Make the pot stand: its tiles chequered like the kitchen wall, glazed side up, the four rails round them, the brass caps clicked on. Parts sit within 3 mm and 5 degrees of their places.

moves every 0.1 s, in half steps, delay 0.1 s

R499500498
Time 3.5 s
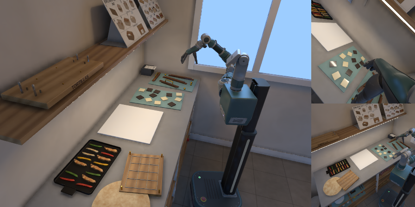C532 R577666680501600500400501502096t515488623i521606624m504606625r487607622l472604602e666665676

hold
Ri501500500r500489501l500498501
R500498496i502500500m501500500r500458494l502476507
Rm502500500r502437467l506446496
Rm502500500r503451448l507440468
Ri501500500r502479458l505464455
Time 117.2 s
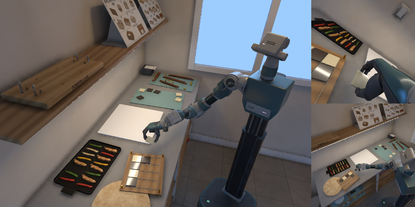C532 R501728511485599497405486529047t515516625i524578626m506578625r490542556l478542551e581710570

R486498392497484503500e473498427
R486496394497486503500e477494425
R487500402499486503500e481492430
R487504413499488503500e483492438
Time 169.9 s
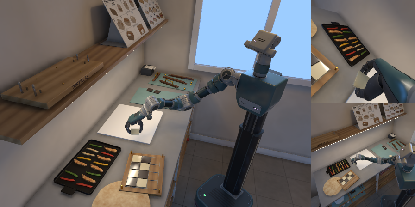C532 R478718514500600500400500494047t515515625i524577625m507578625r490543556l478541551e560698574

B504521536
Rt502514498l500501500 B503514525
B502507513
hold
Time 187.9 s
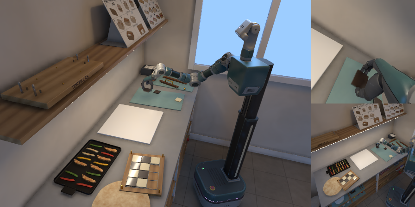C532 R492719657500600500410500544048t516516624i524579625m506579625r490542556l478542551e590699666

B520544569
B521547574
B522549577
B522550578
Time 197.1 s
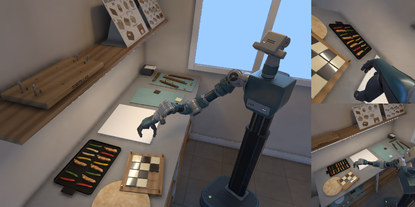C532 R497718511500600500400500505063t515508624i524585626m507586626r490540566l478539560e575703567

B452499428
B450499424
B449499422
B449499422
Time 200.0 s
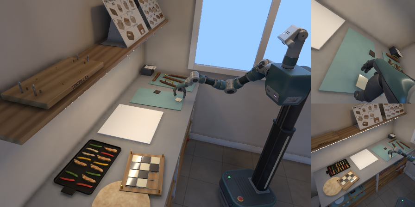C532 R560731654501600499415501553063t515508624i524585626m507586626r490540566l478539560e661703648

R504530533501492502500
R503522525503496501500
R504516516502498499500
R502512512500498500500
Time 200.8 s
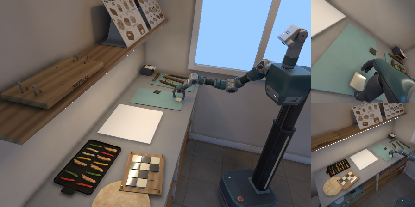C532 R560739663500600500412500547063t515508624i524585626m507586626r490540566l478539560e664703652

hold
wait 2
R502506499
R503514501
R504520500
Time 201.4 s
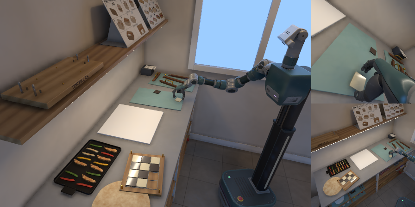C532 R560740663500600500412500547063t515508624i524585626m507586626r490540566l478539560e664703652

R504520500
R504514499
R502508499
hold
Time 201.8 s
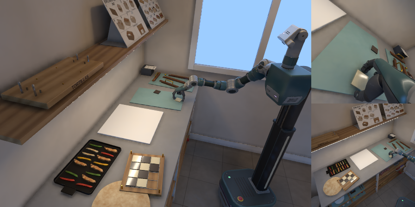C532 R560744663500600500412500547063t515508624i524585626m507586626r490540566l478539560e665704651

hold
Rt500503500i500498500m500497500
R504498499t500505500i500495500m500495500
hold
Rt500504500i500495500m500495500
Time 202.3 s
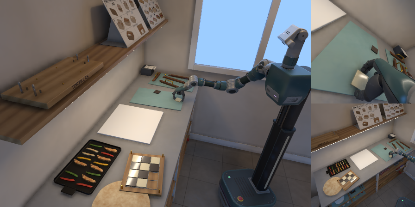C532 R560744664500600500412500547056t515511624i524582626m507582625r490540566l478539560e665704651

Rt500504500i500495500m500495500
Rt500504500i500495500m500495500
R501498497t500499500i500499500m500495500
Rt500503500i499498500m500499500
Rt501509499i499496499m500498499r500500498l501501498
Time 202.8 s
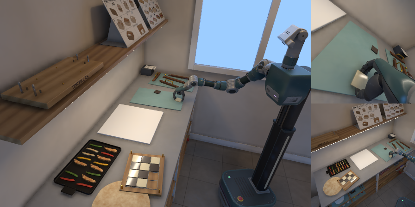C532 R560744664500600500412500547050t515512625i524578626m507577626r490540566l478539560e665704651

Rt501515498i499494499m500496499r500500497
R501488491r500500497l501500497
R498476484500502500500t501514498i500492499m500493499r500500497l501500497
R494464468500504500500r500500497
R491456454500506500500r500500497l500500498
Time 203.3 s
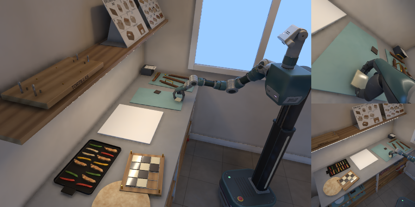C532 R560742662500600500412500548048t515515624i524577625m507578625r490540562l479539557e664704651

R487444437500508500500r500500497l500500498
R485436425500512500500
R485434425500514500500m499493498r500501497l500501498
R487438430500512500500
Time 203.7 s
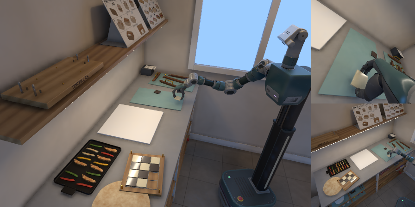C532 R558733652500600500415500552047t515515624i524577625m507577625r490540559l479539554e658704646

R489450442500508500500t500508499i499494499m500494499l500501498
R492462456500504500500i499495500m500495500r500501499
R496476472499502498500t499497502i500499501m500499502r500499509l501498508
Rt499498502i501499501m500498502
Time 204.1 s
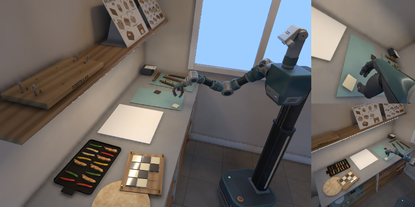C532 R554721637500600500419500559021t516531622i523566624m506567624r490541557l478541552e651702639

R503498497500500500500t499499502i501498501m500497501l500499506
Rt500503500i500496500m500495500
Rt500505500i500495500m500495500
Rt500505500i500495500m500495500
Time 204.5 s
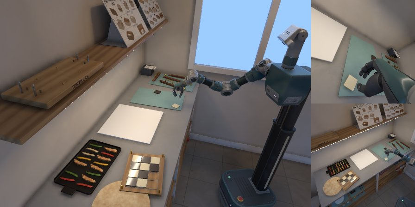C532 R554719636500600500420500560020t515529624i524564625m506564625r490540566l479539560e650702638

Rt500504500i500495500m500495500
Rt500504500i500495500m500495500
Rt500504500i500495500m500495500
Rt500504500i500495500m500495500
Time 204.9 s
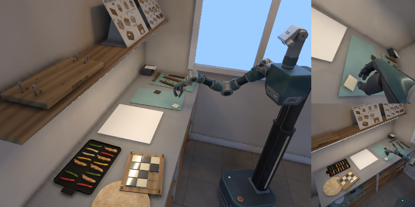C532 R554719636500600500420500559009t515534624i524558625m506558625r490540566l479539560e650702638

Rt500505500i500494500m500495500
Rt500498500i500501500m500504500
R502508499t500491500i500510500m500511500
R500520500t500486500i500515501m500516500
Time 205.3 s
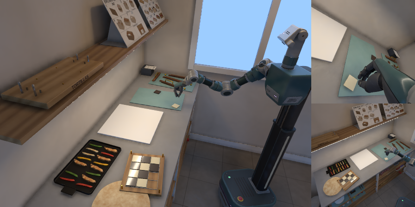C532 R554719636500600500420500559000t515539625i524553626m506554626r490540566l479539560e650702638

R499536503t500483500i499515500m500517500
R497548503500502500500t500482500i500518500m500517500
R497552503500504500500t500483500i500519499m500516500
R497548503501504502500
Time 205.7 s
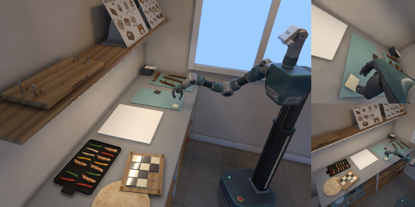C532 R553727637500600500420500560039t515519625i523572626m506575626r490540566l479539560e651704637

R499540503
R499532503500502500500
R501524502500502500500m500501500
R500514500
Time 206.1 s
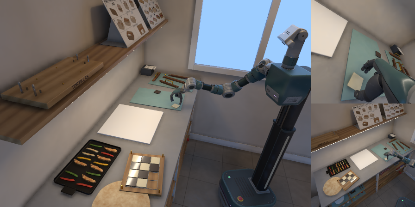C532 R552736638500600500421500562062t515509625i524586625m506585625r490540566l479539560e653705636

R502510499
R502504499
R502502499
hold
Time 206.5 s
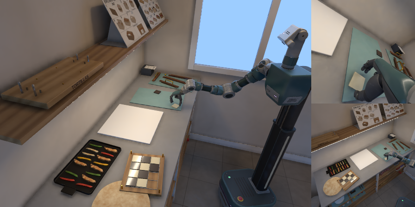C532 R552739638500600500421500562062t515508625i524586625m506585625r490540566l479539560e653706635

hold
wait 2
R502508499
R502516499
R503522497
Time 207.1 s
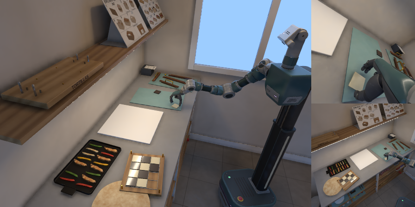C532 R552739638500600500421500562062t515508625i524586625m506585625r490540566l479539560e653706635

R503520497
R503514497
R502508499
R502504499
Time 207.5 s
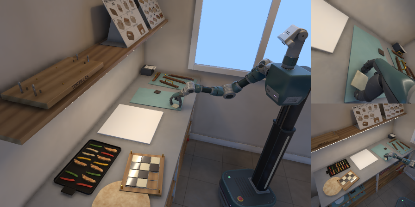C532 R552744638500600500421500562062t515508625i524586625m506585625r490540566l479539560e654707634

hold
hold
Rt500505500i500495500m500495500
R504500499
Ri500495500
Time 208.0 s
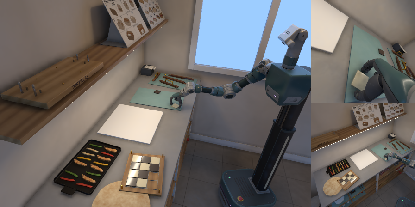C532 R552744638499600500421499562061t515509625i524584625m506585625r490540566l479539560e654707634

Rt500504500i500495500m500495500
Rt500504500i500495500m500495500
Ri500495500m500495500
Rt500499500i500501500m500495500
